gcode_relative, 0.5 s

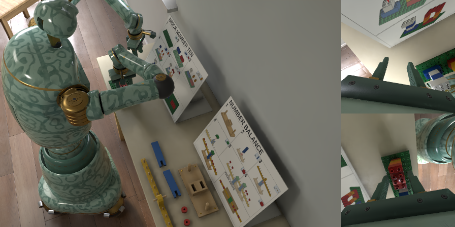R 342 -10 88, 0 0 -100, -100 6 0, 48. L 483 159 91, 1 0 -100, -72 -70 -1, 48. Base. Camera 66 -1109 1374, 25 54 -80, 90 -44 -2

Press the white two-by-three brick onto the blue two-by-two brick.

T1 G91 G1 X-8.6 Y-7.4 Z98.0 A0.0 B0.0 C0.0 S67.5
